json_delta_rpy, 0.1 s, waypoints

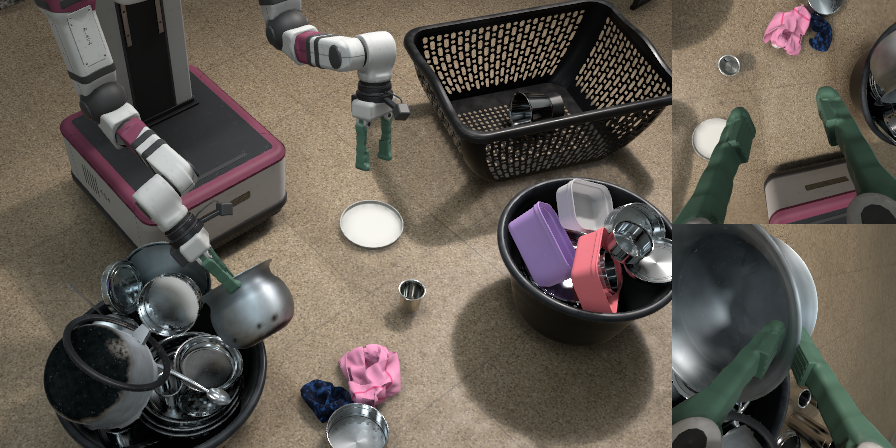R 527 -193 361, 66 26 -70, 73 -42 54, 2. L 515 159 465, 32 -22 -92, 13 -95 27, 55. Camera 1392 -716 1662, -49 44 -75, 64 77 3

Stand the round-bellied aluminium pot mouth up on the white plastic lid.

{"right": {"position": {"x": 18.1, "y": 44.4, "z": 12.4}, "rotation": {"roll": 9.0, "pitch": 8.7, "yaw": -2.8}, "grip": 0.01}, "left": {"position": {"x": -15.1, "y": 12.4, "z": -12.1}, "rotation": {"roll": -8.1, "pitch": -5.8, "yaw": 5.0}, "grip": 0.56}}
